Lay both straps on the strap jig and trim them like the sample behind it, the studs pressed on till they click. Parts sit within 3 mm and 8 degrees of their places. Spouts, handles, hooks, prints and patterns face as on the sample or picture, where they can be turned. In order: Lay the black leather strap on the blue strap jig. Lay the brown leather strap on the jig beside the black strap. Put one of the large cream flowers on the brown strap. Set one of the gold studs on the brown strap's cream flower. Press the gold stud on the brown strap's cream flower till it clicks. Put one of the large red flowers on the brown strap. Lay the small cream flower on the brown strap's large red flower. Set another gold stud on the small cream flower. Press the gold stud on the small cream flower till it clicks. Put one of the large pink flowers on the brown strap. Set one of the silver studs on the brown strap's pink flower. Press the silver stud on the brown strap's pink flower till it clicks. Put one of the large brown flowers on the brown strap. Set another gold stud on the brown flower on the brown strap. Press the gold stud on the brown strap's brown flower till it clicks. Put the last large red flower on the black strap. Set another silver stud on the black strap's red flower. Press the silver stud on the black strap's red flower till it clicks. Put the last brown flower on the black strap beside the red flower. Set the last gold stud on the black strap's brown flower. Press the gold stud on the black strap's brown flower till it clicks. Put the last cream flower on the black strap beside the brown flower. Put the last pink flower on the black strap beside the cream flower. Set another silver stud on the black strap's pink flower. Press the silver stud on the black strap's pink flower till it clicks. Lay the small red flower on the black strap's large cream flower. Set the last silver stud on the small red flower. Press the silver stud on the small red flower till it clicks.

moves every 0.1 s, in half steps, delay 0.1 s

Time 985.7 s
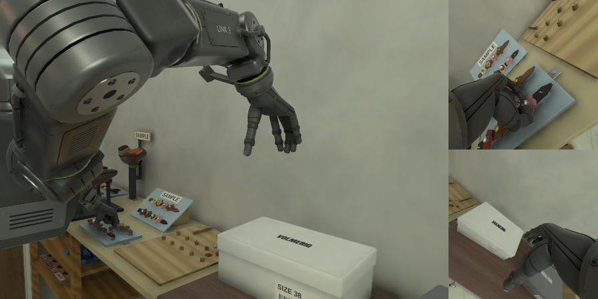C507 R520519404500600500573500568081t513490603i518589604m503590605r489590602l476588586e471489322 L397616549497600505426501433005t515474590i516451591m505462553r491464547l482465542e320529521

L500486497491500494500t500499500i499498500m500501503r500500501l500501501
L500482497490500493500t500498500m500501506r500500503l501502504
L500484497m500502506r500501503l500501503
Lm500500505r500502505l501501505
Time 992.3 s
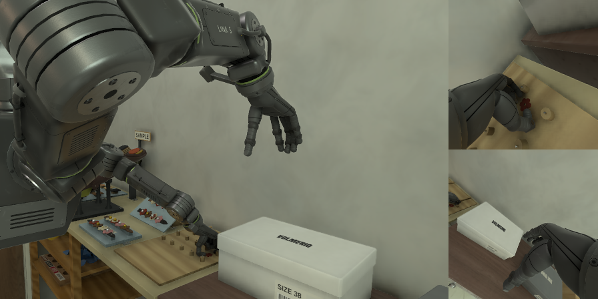C507 R521519404500600500573500568081t513490603i518589604m503590605r489590602l476588586e470489322 L492622516500600500414500450015t514480591i514441591m505464562r492467555l482467550e405545522

Li500505500
Lt500498499i500505500
hold
Lt500500499i500501500
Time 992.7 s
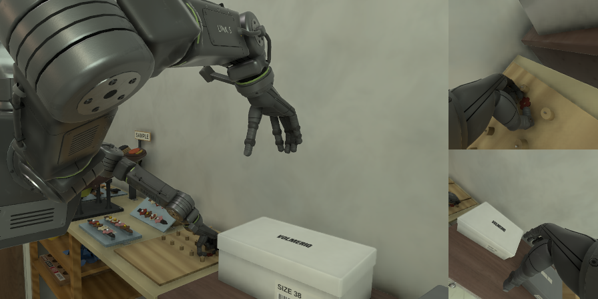C507 R521519404500600500573500568081t513490603i518589604m503590605r489590602l476588586e470489322 L491622516500600500414500450010t514477591i514444592m505464562r492467555l482467550e405545522

Lt500499499i500503499
Lt501498498i501504498m501500498r500500498l501500498
Lt501497499m501500497
L497494500i501505499r500500497e503490500
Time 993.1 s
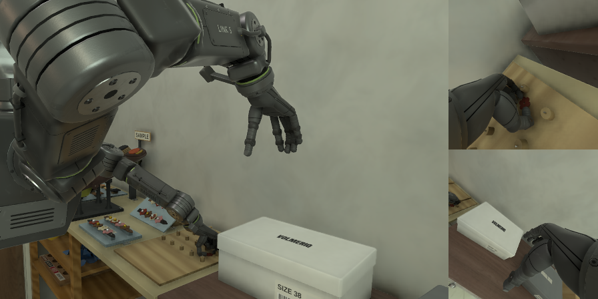C507 R521519404500600500573500568081t513490603i518589604m503590605r489590602l476588586e470489322 L491622516500600500414500450010t514477590i515445591m505464561r492467554l482467549e405545522

L497484500t500497499m500500497l500500498
L497470500t500496499m500500497r500500498l500500498
L497458500t500495499i500504499r500500498
L497452500m500500497r500500498l500500498
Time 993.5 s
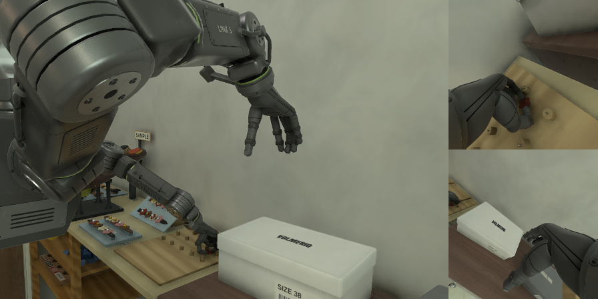C507 R521519404500600500573500568081t513490603i518589604m503590605r489590602l476588586e470489322 L491620516500600500414500450008t515476590i515447591m506464557r492467552l482467547e405543522

L497456500
L497468500i501504499r500499498l500499498
hold
Lm500499499
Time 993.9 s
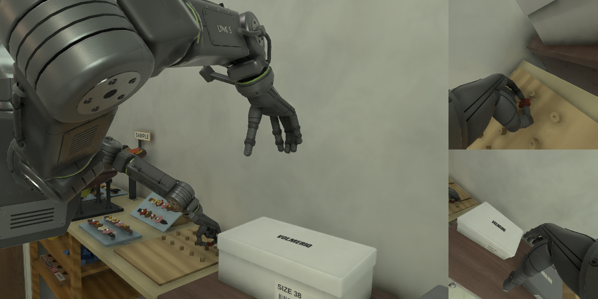C507 R521519404500600500573500568081t513490603i518589604m503590605r489590602l476588586e470489322 L491613516500600500414500450007t514475590i515448591m506464555r492466550l482466545e404539524

hold
Lr500499499l500499499
hold
Li500503499
Lt501498499
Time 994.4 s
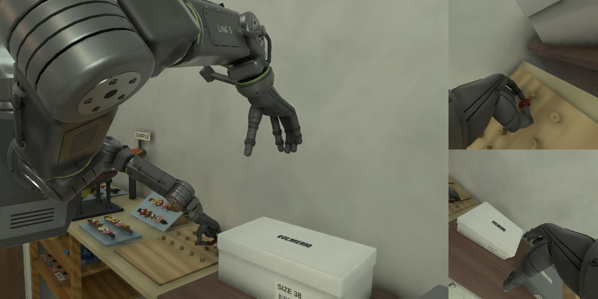C507 R521519404500600500573500568081t513490603i518589604m503590605r489590602l476588586e470489322 L491613516500600500414500450007t514475590i515448592m506463554r492465548l482465543e404539524

L497500502i500502499m500500501l500501501
Lr500500501
Lt500498499m500500502
L496498501r500500502l501500501
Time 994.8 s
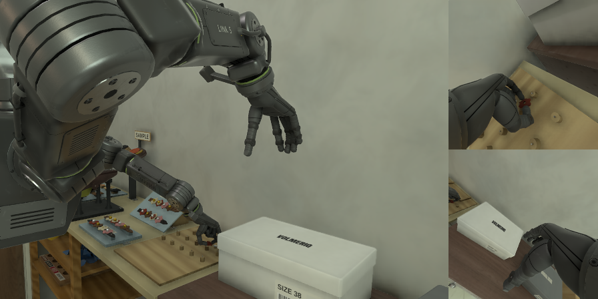C507 R521519404500600500573500568081t513490603i518589604m503590605r489590602l476588586e470489322 L491613516500600500414500450008t515475591i515448592m506463555r492465549l482466544e404539524

Lm500500502l501500501
hold
Ll500500501
L497488500
L496470501
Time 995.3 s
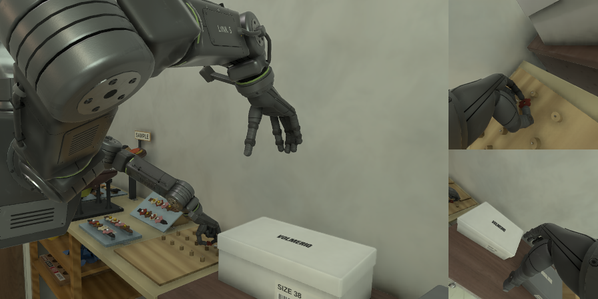C507 R521519404500600500573500568081t513490603i518589604m503590605r489590602l476588586e470489322 L491613516500600500414500450008t515475591i515448592m506463557r492465550l482466545e403539524

L474460509500498500500e480472517
L437464526500494500500e445470533
L400478539500490500500e415478543
L375488549500486500500e390480546
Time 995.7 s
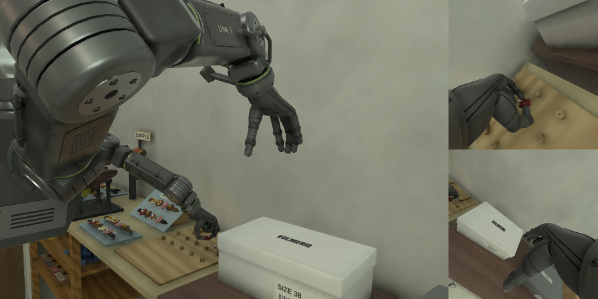C507 R521519404500600500573500568081t513490603i518589604m503590605r489590602l476588586e470489322 L489609517500600500414500449008t515475591i515448592m506463557r492465550l482466546e400536527

L363496553500486500500
L360500555500484500500
L360500555498484501500
L360500555498484501500e369490514
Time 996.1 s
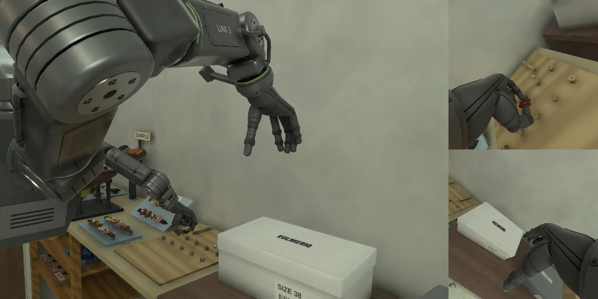C507 R520519404500600500573500568081t513490603i518589604m503590605r489590602l476588586e470489322 L468607525501600500418501443008t515475591i515448592m506463557r492465550l482466546e381533534

L357500555498486501500e365486505
L357500555501486502500e363482496
L357500555501486502500
L359500554501484502500
